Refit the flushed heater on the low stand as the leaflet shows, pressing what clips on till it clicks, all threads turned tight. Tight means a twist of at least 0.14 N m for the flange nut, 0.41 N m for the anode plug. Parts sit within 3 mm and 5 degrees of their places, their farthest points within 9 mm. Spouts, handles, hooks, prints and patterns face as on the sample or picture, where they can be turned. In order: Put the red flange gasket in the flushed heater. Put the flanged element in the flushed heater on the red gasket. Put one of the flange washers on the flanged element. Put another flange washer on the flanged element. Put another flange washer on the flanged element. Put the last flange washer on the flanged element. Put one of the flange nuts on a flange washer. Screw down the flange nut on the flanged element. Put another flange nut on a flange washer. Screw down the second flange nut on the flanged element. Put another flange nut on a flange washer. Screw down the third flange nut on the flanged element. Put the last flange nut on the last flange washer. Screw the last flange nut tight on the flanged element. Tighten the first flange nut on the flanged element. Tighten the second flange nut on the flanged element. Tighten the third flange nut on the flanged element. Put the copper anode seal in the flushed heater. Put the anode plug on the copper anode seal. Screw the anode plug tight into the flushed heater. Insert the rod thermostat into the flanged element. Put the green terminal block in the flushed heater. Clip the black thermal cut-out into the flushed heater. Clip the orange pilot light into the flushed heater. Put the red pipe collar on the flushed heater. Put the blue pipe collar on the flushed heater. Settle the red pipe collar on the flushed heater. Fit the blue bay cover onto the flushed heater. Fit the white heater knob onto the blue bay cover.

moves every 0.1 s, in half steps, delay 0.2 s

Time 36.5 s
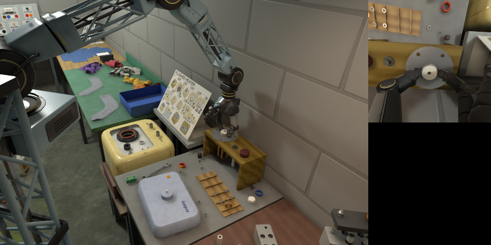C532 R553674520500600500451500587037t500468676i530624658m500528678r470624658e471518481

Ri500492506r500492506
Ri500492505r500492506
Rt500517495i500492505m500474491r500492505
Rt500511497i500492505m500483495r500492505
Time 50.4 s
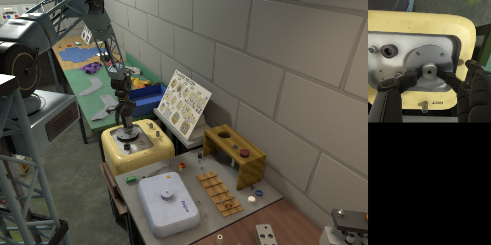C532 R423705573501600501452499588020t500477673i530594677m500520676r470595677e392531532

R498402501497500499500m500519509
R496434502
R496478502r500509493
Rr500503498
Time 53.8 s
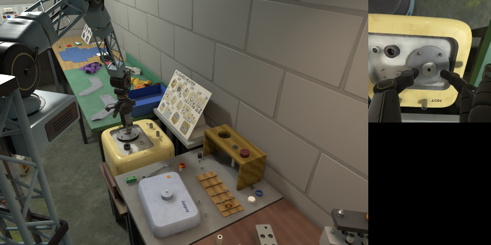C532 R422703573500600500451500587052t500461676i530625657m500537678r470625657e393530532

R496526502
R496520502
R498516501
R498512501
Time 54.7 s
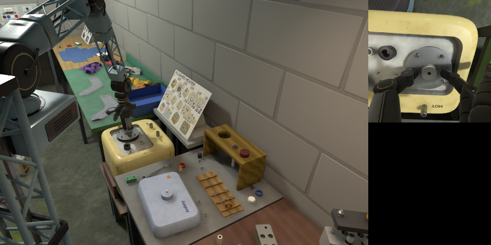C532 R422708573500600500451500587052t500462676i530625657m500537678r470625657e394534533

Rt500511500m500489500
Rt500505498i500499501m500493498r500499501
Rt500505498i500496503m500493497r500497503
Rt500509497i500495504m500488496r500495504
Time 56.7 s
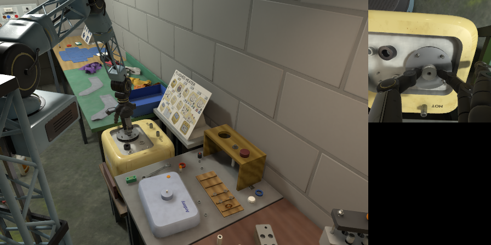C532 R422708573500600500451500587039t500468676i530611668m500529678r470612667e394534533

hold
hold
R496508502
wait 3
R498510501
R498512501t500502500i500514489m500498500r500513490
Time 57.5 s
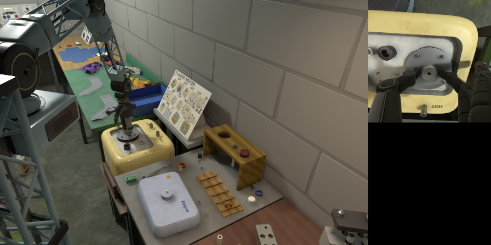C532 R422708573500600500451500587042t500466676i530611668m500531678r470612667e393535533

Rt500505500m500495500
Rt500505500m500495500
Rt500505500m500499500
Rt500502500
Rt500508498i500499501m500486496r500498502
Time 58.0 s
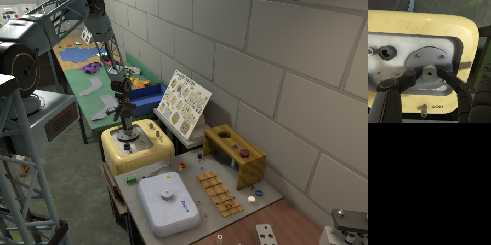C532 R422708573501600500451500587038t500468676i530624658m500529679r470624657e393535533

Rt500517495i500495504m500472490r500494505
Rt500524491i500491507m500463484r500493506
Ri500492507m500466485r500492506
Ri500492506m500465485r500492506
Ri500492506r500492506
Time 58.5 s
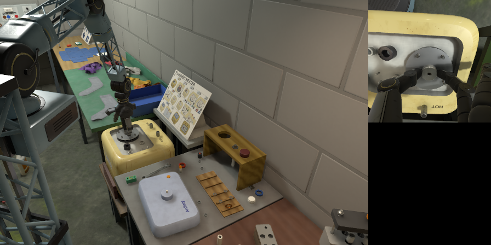C532 R422709573501600500451501587034t500470676i530619661m500527678r470620661e393535533

Ri500492505r500492505
Ri500492505r500492505
Ri500492505r500492505
Ri500492504r500492505
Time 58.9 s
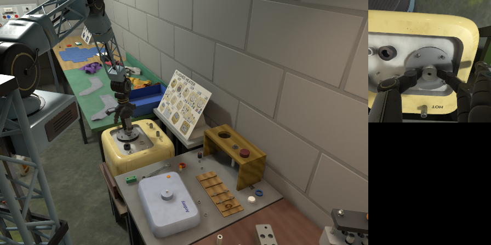C532 R422709573501600500451500587034t500470675i530610668m500527678r470611668e393535533

Ri500494503r500492505
Ri500496502r500493504
Ri500495502
hold
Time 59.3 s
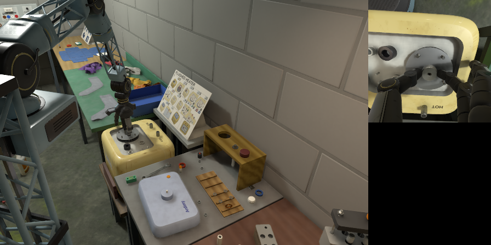C532 R422709573501600500451500587034t500470675i530600674m500527678r470601673e393535533

hold
R496506502
R496502502
R496498502
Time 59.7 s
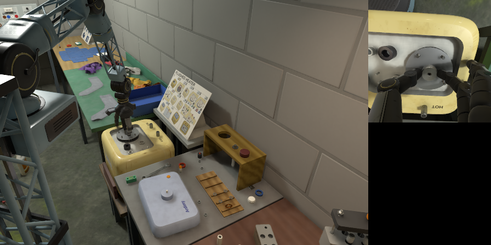C532 R422709573501600500451500587034t500470675i530596676m500527678r470597676e393535533

R496496502t500518495i500498501m500472490r500498500
R496496502t500518494m500472489
Rt500521493m500468487
Rt500523492m500465485r500499500
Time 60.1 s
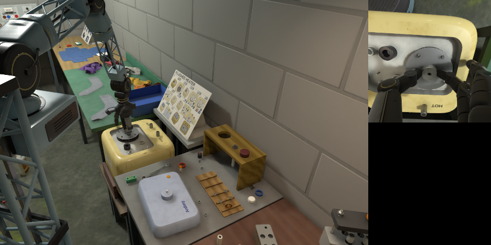C532 R422708573500600500451500587034t500470675i530595676m500527678r470595676e393534533

hold
Ri500501500
R498500501500500500500
R498496501503498501500
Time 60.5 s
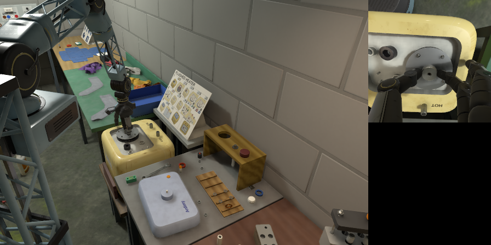C532 R422707573500600500451500587034t500470675i530594677m500527678r470594676e394533533

R498492501
R498490501501498502500
R497490504
R496490502
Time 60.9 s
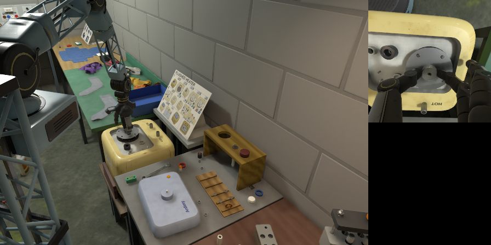C532 R422706573500600502450498587034t500470675i530595677m500527678r470594676e395532532

R496492502
R496494502
R498496501
R498500501
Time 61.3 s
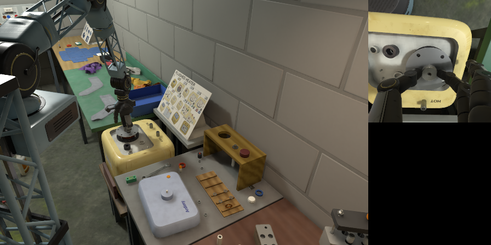C532 R422703573499600502450498586034t500470675i530595677m500527678r470594676e396529531

hold
hold
R496494502
R496484502
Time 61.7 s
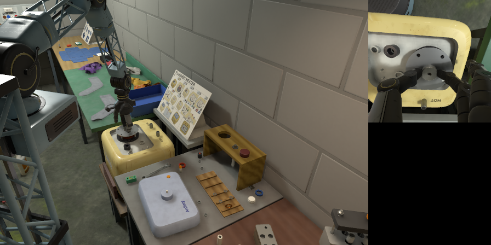C532 R422703573499600502450498587034t500470675i530595677m500527678r470594676e396529531

R496470502
R496462502
R498454501
R498450501
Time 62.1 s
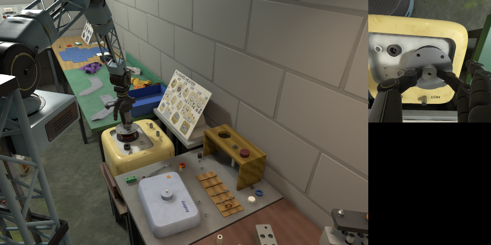C532 R422698573499600502450497587034t500470675i530595677m500527678r470594676e395525530

R497448504
R496450502
R497456504
R496462502e580464467
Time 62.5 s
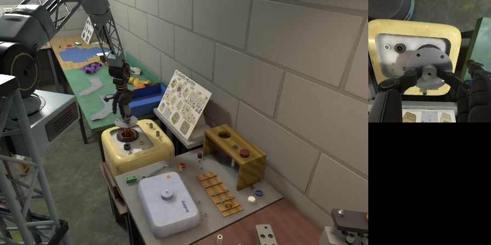C532 R422687573499600502450497587034t500470675i530595677m500527678r470594676e394516527

R496470502
R496480502
R497490504
hold
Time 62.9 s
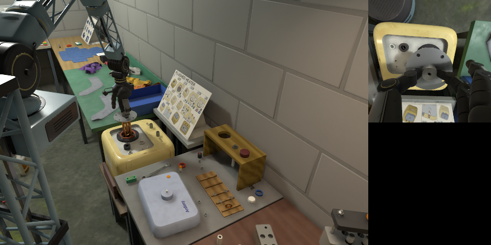C532 R422679573499600502450497587034t500470675i530595677m500527678r470594676e392509525

hold
hold
hold
R499518503
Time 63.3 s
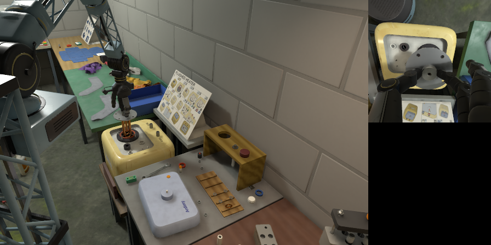C532 R422678573499600502450498587034t500470675i530595677m500527678r470594676e392507524

R497534504497500499500
R496552502
R496560502
R497566499
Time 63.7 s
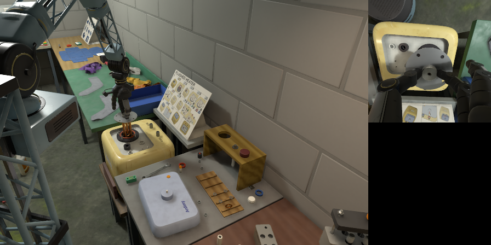C532 R422682573499600501450498586034t500470675i530595677m500527678r470594676e392510525

R499564503
R496562502
R496556502
R496544502
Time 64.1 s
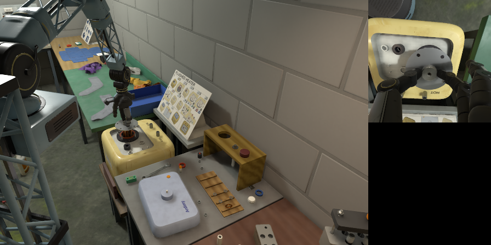C532 R422695573499600501450499587034t500470675i530595677m500527678r470594676e393520529

R498532501
R498520501
hold
hold
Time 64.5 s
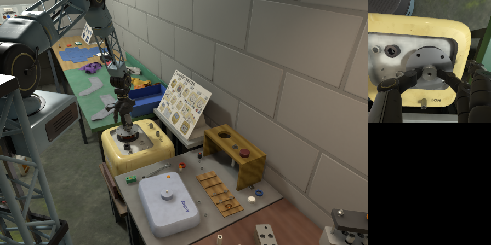C532 R422703573499600501450499587034t500470675i530595677m500527678r470594676e394528531

hold
R496506502
R496510502
R496514500
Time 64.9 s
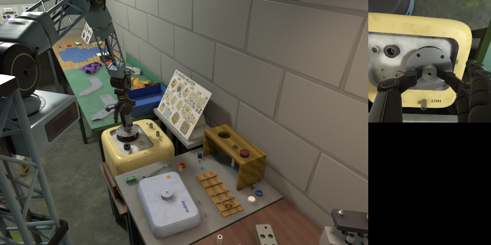C532 R422703573499600501450498587034t500470675i530595677m500527678r470594676e395529531

R498514501
R498514501
R498514501
R496516502
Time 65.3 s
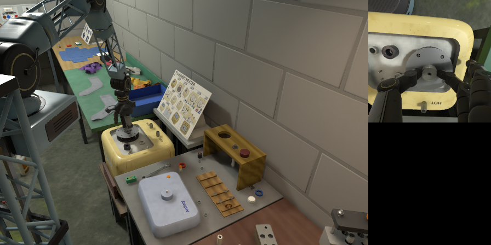C532 R422705573499600501450498587034t500470675i530595677m500527678r470594676e395531532

R497516504
R497514504
R498512501
R497510499
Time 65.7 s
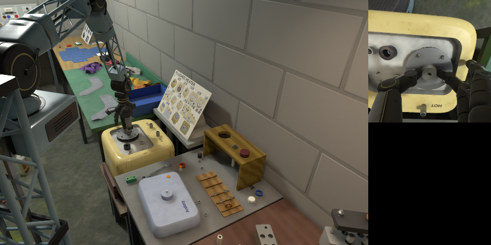C532 R422708573499600501450498587034t500470675i530595677m500527678r470594676e395533532

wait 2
Rt500522492m500467486
Rt500511497m500483495
Rt500499500m500499500
Rm500501500
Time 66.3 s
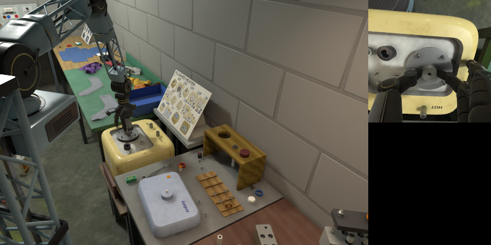C532 R422709573499600501450498587034t500470675i530595677m500527678r470594676e395534533

hold
Rt500500499
R496504502t500499500i500502499m500501500r500502499
Rt500494500i500505497m500506500r500506498
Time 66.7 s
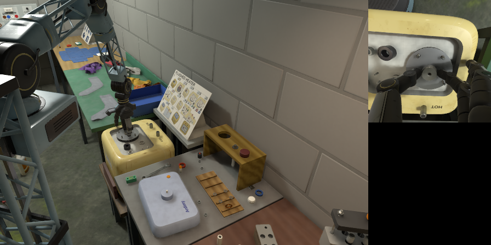C532 R422709573499600501450498587038t500468676i530595677m500529678r470594676e395534533

Rt500492500i500517491m500508499r500515492
Rt500494500i500519489m500506499r500517491
Rt500498500i500520486m500502500r500516490
Ri500513489r500515490
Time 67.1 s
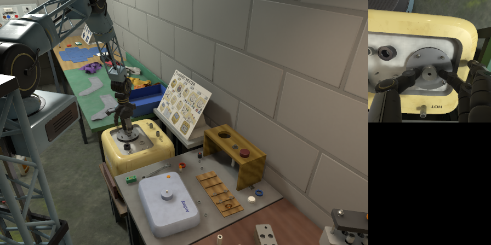C532 R422708573499600501450498587046t500464676i530601674m500533678r470600674e395534533

Ri500510492r500512490
Ri500506495r500509493
hold
Rr500505496
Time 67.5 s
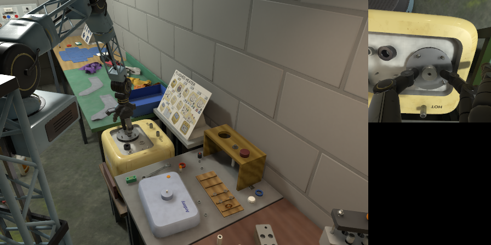C532 R422708573499600501450498587050t500462676i530621660m500536678r470621661e395534533

Ri500503497r500503497
hold
R498498501
R498486501
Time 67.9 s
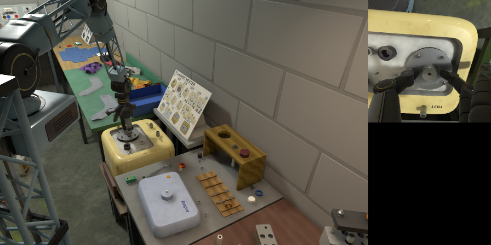C532 R422708573499600501450498587050t500462676i530621661m500535678r470624657e395534533

R496474502
R496466502i500504496
R497468504
R496478502
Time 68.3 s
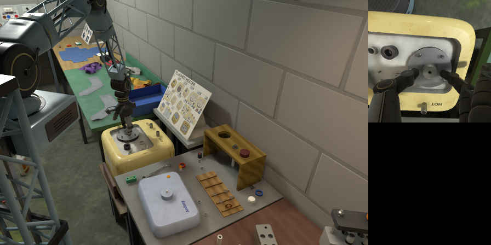C532 R422705572499600501450498587050t500462676i530622659m500535678r470625657e395531532

R497490504i500503497
hold
hold
Ri500505496
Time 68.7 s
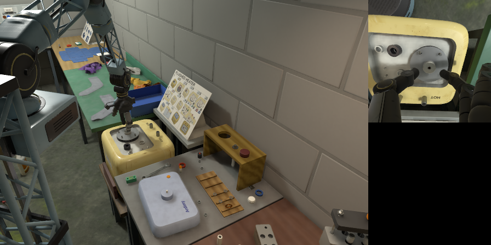C532 R422699573499600502450498587050t500462676i530622659m500535678r470625657e395526531

Rt500497502m500504501
Rt500482505m500518504
Rt500467505i500501499m500537503
Rt500455500m500547499
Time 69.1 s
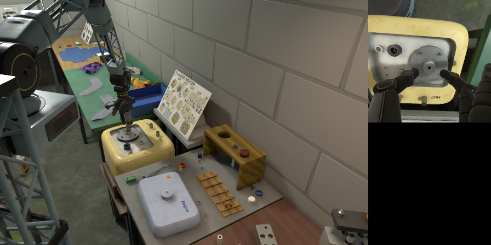C532 R422699573499600501450498587054t500461676i530625657m500537679r470625657e394526531

Rt500460496i500499501m500538496
hold
Rt500486496
Rt500493498m500503499
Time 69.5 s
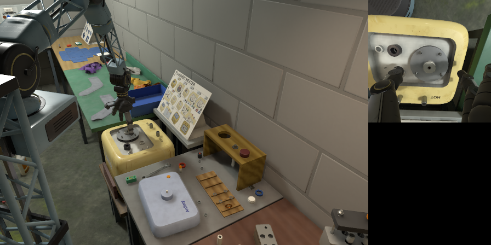C532 R422699573499600501450498587146t500417679i530625656m500586680r470625657e394526531

Rt500497499m500501500
R503504496t500502500m500497500
R507502487t500507500m500492500
R520498473t500509500m500490500
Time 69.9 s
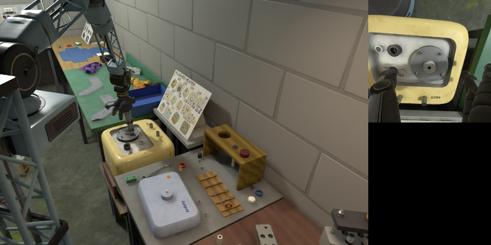C532 R422699573499600501450498587152t500408676i530625657m500590678r470625657e394526531

R530496459t500510499m500490499
R541494446500506500500t500509499m500490499
R547494435500516500500t500508499m500489499
R551492431499524498500t500507500m500489500
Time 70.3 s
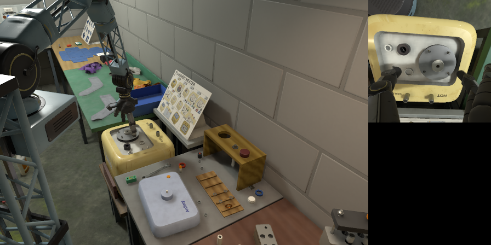C532 R427698566499600502450498587136t500419676i530625657m500578678r470625657e399523529

R551490431497530499500t500507500m500489500
R550490429497532499500t500507500m500489501
R551490431498532501500t500507499m500489500
R551492431498532501500t500508499m500488500
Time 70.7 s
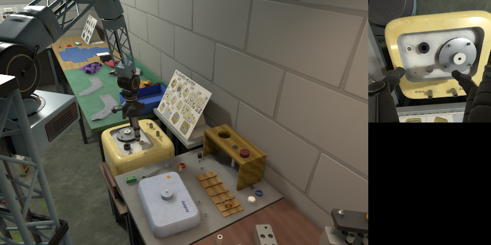C532 R439695551500600502467498594114t500427676i530625657m500564678r470625657e408517524

R551492431498532501500t500508500m500488500
R549490432497532499500t500509500m500488497
R549490432497532499500t500509500m500488492
R550490434498532501500t500510500m500489487
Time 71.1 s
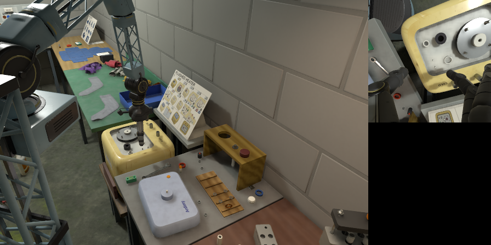C532 R450692536500600502490498599092t500436676i530625657m500551678r470625657e420511518

R552492433498532501500t500510500m500490485
R551492431498532501500t500509500m500490490
R549490432497532499500t500510496m500490495
R548490435497532499500t500511490m500490498
